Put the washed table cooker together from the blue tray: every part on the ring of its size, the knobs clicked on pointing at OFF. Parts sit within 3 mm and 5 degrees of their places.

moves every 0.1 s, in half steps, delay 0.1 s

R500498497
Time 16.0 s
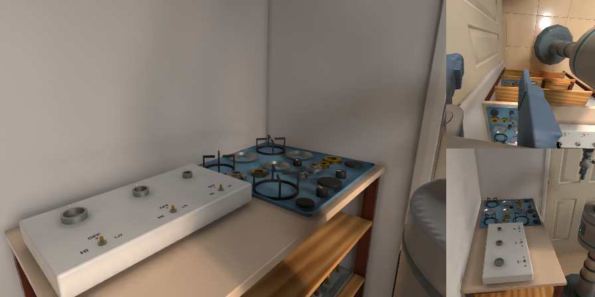C516 R675525391499600499415499447090e620402340

R493492501
R484484504
R457486515
R427498530500498500500
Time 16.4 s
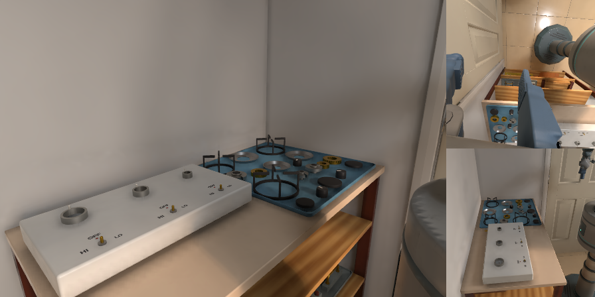C516 R671523393499600499415499447090e618402339

R404510540
R393516544500498503500
R392518545500498503500
R392518545
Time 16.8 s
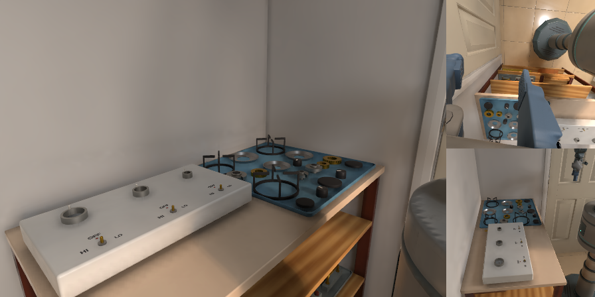C516 R651526402500600498416499446090e611401342

R391518544501496501500
R391516544501496504500
R391516547
R391518547501498504500
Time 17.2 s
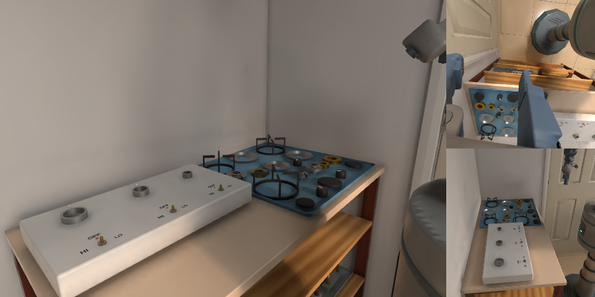C516 R628530412499600498417498444090e605401347

R389518545
R391518544500498503500
R392516545500496503500
R391516547
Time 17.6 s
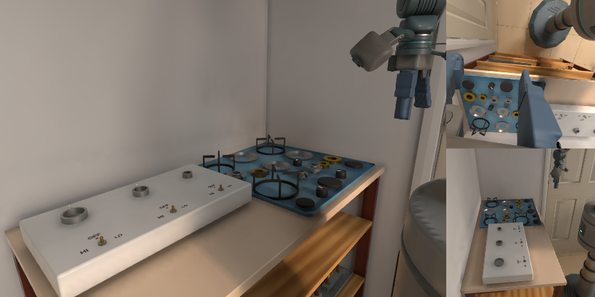C516 R606534421499600497418497443090e598404355

R389516545501498504500
R391518544
R392518545503498503500
R391518547503496503500
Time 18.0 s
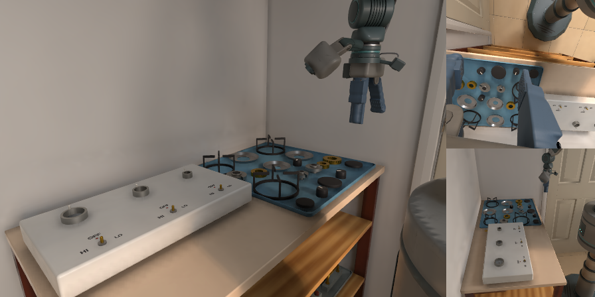C516 R584539431498600497419497442090e589408364

R391516547
R392516545500498503500
R392516545500498503500
R391518547
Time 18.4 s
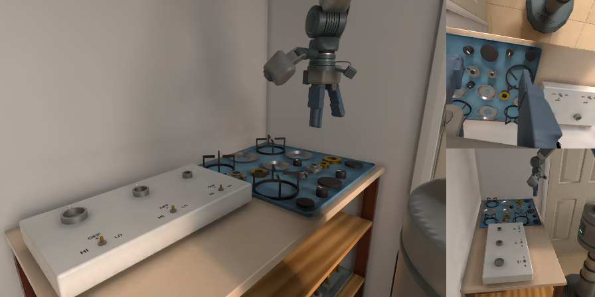C516 R561542441498600497420496440090e579415373

R392516545501498504500
R395516542501496504500
R412512535
R437510526
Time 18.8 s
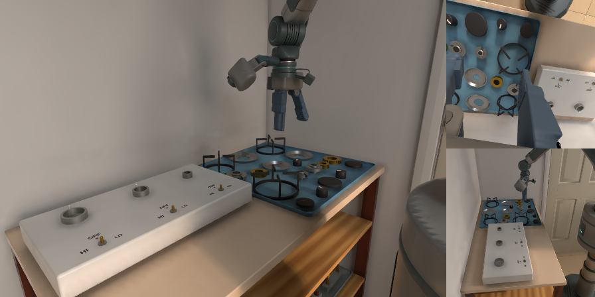C516 R540546450497600496421495439090e568424380

R466504513
hold
R499496499
hold
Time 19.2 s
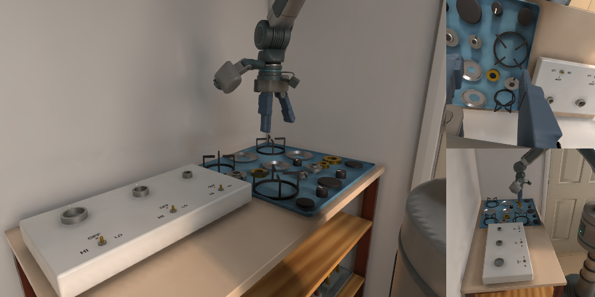C516 R536547452496600497421495439090e566426382

hold
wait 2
R502496496
hold
R500496497
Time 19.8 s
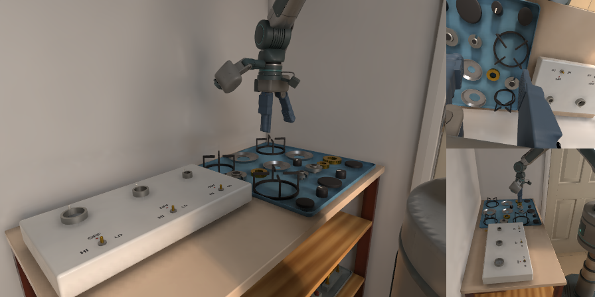C516 R536547452496600497421495439090e566426381

hold
hold
B500499500
B503494500
B508484500
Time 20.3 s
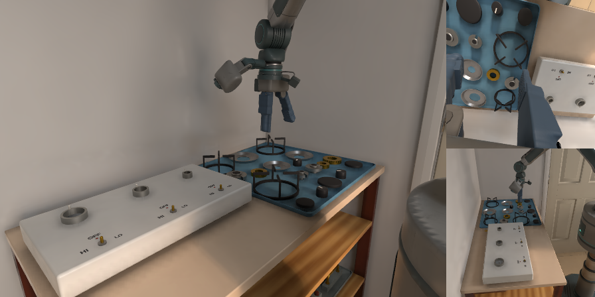C516 R536547452496600497421495439090e567426382

B515472500
B520462500
B524453500
B527447500
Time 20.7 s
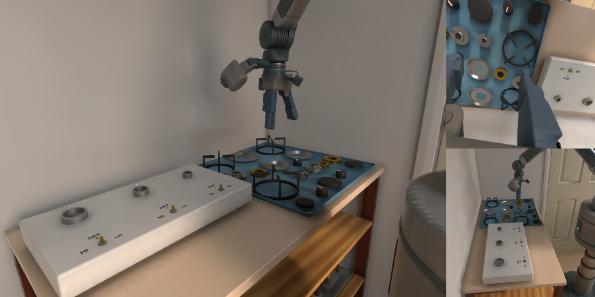C516 R543547464496600497421495439090e575426397

B530442500
B531440500
B530440501
B529443501
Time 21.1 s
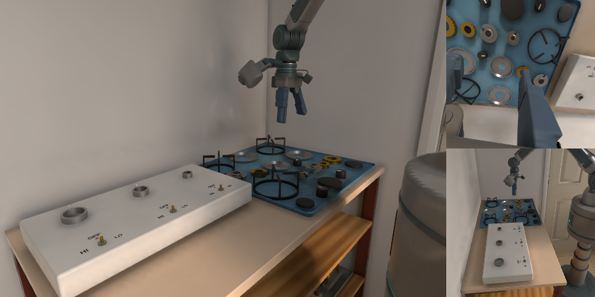C516 R555547484496600497421495439090e585426414

B527448500
B524454500
B519463500
B514473500
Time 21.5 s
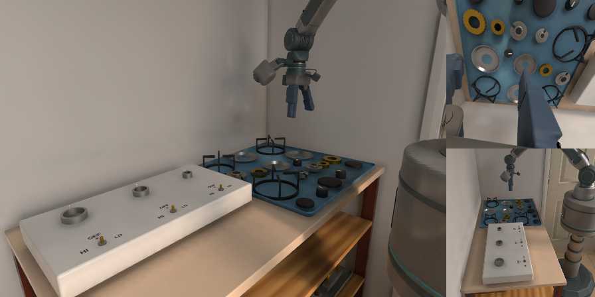C516 R568547506496600497421495438090e598426435

B508484500
hold
hold
hold
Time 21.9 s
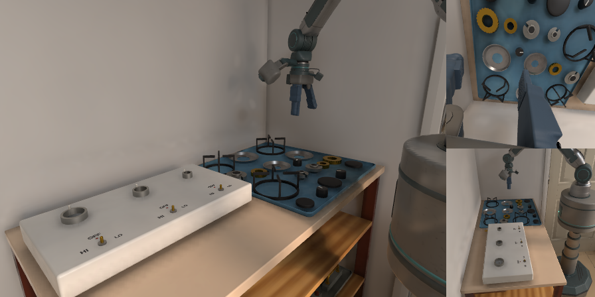C516 R572547513496600497421495438090e602425442

hold
hold
hold
hold
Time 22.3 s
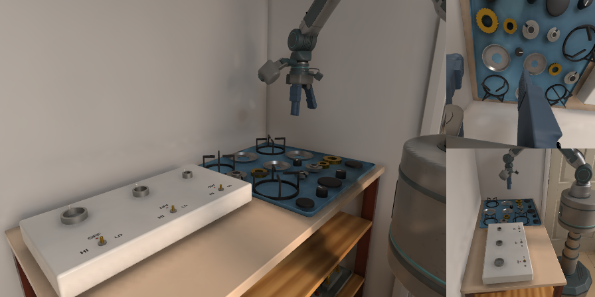C516 R572547513496600497421495438090e602426443

R493492501
R481494506
R460514518500502500500
R439538529
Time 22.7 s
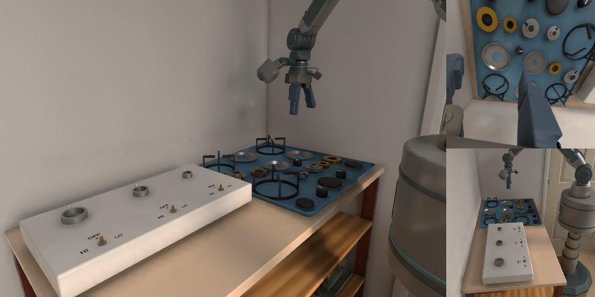C516 R571546514496600497421495438090e602426443

R423556538499502501500
R419562539500504503462
R419564539
R418562538501502501500
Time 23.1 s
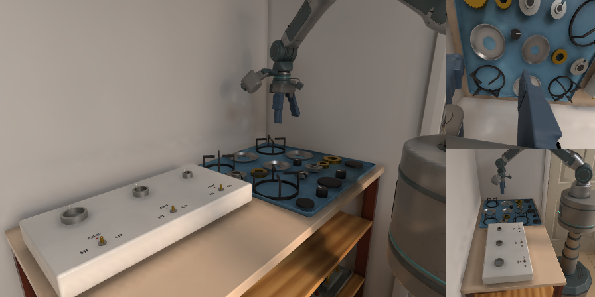C516 R554559523495600496420494441089e590445453

R418562541501502501500
R418564541501504501500
R426568538
R435570533501502501500
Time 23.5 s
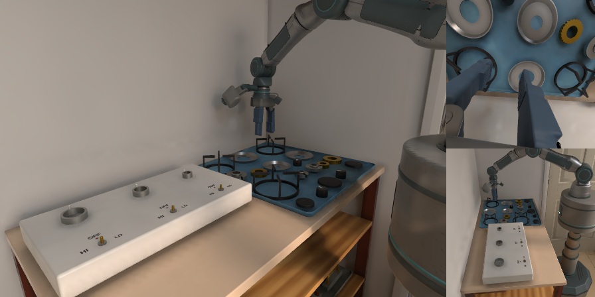C516 R539571530495600495419494442052e583462458

R458558520
R481542506
R496518501503500503500
hold
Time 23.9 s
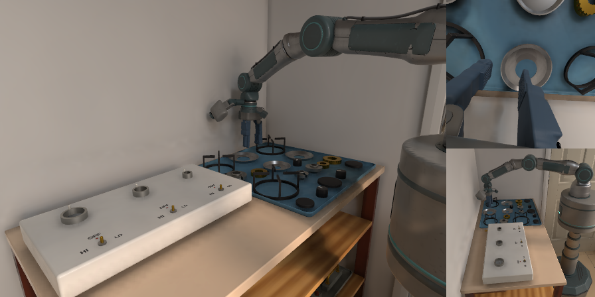C516 R529584535495600496418493443052e577483461

hold
hold
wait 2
R504496496
hold
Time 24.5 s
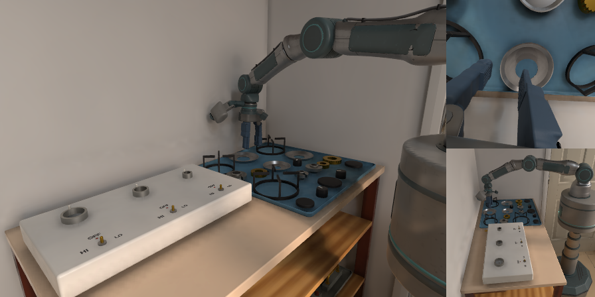C516 R529584535494600496418493443052e577483461

hold
hold
R502512496
R502528496
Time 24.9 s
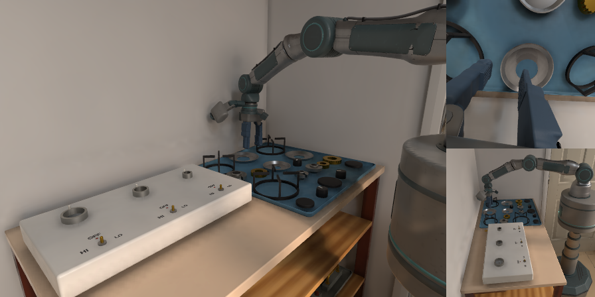C516 R529584535494600496418493443052e578483462

R502542496
R500540497
R502532496
R502516496
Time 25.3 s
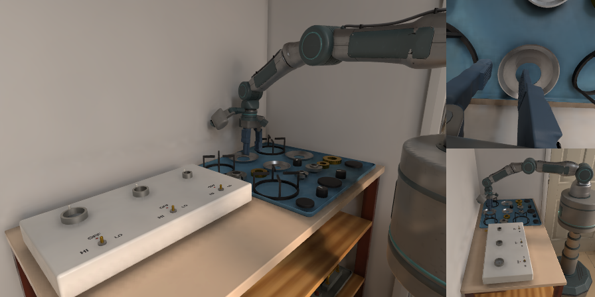C516 R529593535494600496418493443052e577490462

R502506496
R502502496
hold
hold
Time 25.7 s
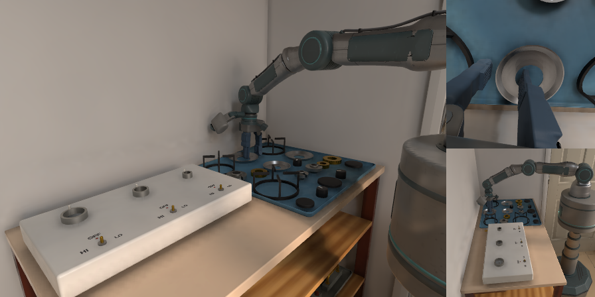C516 R529595535494600496418493443052e577491462

R503498497500500500460
R503498497500500500460
R502498496500500500460
R502498496500500500460
R502498496500500500465
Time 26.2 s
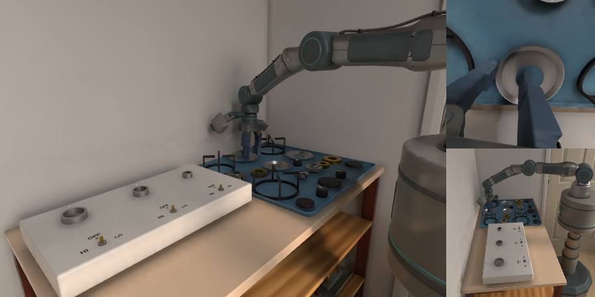C516 R529595535494600496418493443035e577491462

hold
hold
hold
R502484496
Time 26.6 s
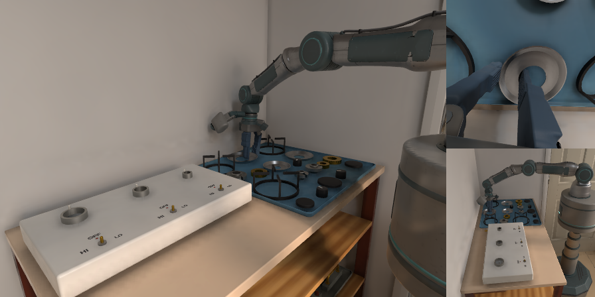C516 R529595535494600495418492443034e577492462

R499468493
R489450488
R481446479
R471446475
